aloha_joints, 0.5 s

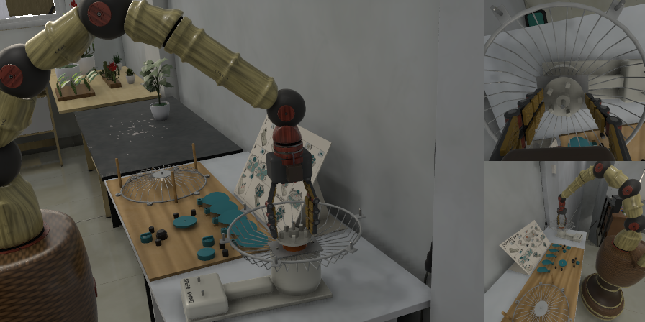R joints 22 30 21 77 1 51 73, 650 -249 894, 0 1 -100, -99 11 0, 75. Torso joints 168. Base. Camera 207 -1337 1476, 28 90 -33, 94 -32 -8
[0.388, 0.530, 0.362, 1.350, 0.014, 0.899, 1.280, 0.56, 0.168, 0.000, 0.000, 0.000]

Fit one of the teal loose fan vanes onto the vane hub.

[0.373, 0.453, 0.336, 1.374, 0.013, 0.966, 0.968, 0.52, 0.168, 0.000, 0.000, 0.000]
